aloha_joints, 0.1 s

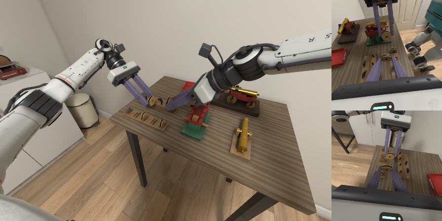R joints 127 2 -136 81 11 31 -70, 516 154 110, 9 73 -68, 99 -12 0, 38. L joints 72 44 -45 55 -69 106 -80, 541 267 81, -9 -75 -66, -99 12 1, 38. Torso joints 208. Base. Head 22 39. Camera 149 32 389, 72 29 -63, 37 -93 0
[1.248, 0.768, -0.780, 0.955, -1.211, 1.848, -1.404, 0.30, 2.221, 0.026, -2.373, 1.405, 0.194, 0.543, -1.222, 0.30, 0.208, 0.000, 0.000, 0.000, 0.384, 0.682]

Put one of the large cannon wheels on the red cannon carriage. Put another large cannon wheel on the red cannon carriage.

[1.279, 0.671, -0.802, 0.920, -1.241, 1.796, -1.366, 0.23, 2.210, 0.172, -2.333, 1.431, 0.034, 0.612, -1.169, 0.00, 0.208, 0.000, 0.000, 0.000, 0.385, 0.682]
